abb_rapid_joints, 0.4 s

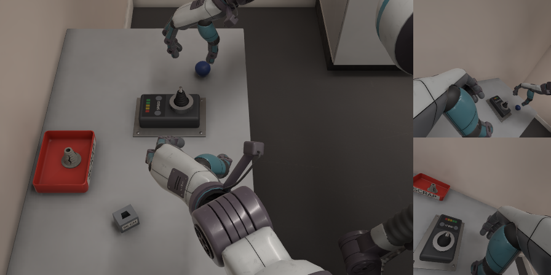R joints -3 68 32 140 -136 87 -118, 496 -470 139, 0 1 -100, 88 -48 0, 67, tips 22 14 153, 30 101 155, 6 102 154. L joints 114 56 -84 127 96 -35 57, 554 -35 305, -38 -67 -64, -87 50 1, 60, tips 22 -18 153, 30 -98 154, 6 -98 154. Torso joints 437. Camera 639 527 1050, -11 -62 -78, -98 18 0
T_ROB_R: MoveAbsJ [-2.6,67.5,31.6,139.6,-135.9,87.1,-118.4], vmax, fine, tool0;
T_ROB_R: g_MoveTo 66.8;
T_ROB_R: Set_thumb [21.5,14.1,153.2];
T_ROB_R: Set_index [29.9,101.0,154.7];
T_ROB_R: Set_middle [5.8,101.6,154.2];
T_ROB_L: MoveAbsJ [113.8,55.8,-84.0,127.4,96.1,-34.8,56.8], vmax, fine, tool0;
T_ROB_L: g_MoveTo 60.0;
T_ROB_L: Set_thumb [21.6,-17.7,152.9];
T_ROB_L: Set_index [30.0,-98.2,154.3];
T_ROB_L: Set_middle [6.2,-98.1,154.3];
Set_torso [436.8];

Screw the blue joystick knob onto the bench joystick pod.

T_ROB_R: MoveAbsJ [-12.7,56.4,43.1,135.3,-132.5,77.3,-141.0], vmax, fine, tool0;
T_ROB_R: g_MoveTo 67.1;
T_ROB_R: Set_thumb [21.7,13.9,153.2];
T_ROB_R: Set_index [30.5,100.9,154.8];
T_ROB_R: Set_middle [5.8,101.0,154.1];
T_ROB_L: MoveAbsJ [113.7,55.8,-84.0,127.2,96.3,-34.8,56.5], vmax, fine, tool0;
T_ROB_L: g_MoveTo 60.3;
T_ROB_L: Set_thumb [21.6,-17.0,153.0];
